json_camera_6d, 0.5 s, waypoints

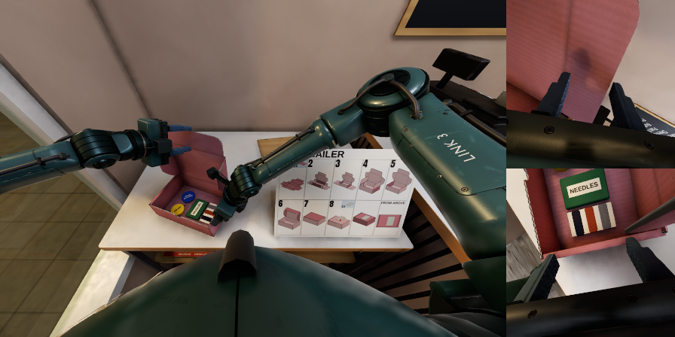R -104 135 553, -42 50 76, 35 -68 64, 88. L -198 -88 501, 51 -24 83, 15 -92 -36, 52. Base. Head -4 47. Camera 578, 0 -69 -73
{"right": {"position": [-0.104, 0.135, 0.553], "rotation": [-0.835, -0.540, -0.111, 0.353, -0.679, 0.644], "gripper": 0.088}, "left": {"position": [-0.198, -0.088, 0.501], "rotation": [-0.848, -0.308, 0.432, 0.149, -0.919, -0.364], "gripper": 0.052}, "base": [0.000, 0.000, 0.000], "head": [-0.063, 0.817]}

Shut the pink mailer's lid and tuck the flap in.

{"right": {"position": [-0.103, 0.145, 0.565], "rotation": [-0.846, -0.526, -0.089, 0.353, -0.677, 0.645], "gripper": 0.088}, "left": {"position": [-0.199, -0.075, 0.508], "rotation": [-0.846, -0.323, 0.424, 0.097, -0.876, -0.473], "gripper": 0.022}, "base": [0.000, 0.000, 0.000], "head": [-0.063, 0.817]}
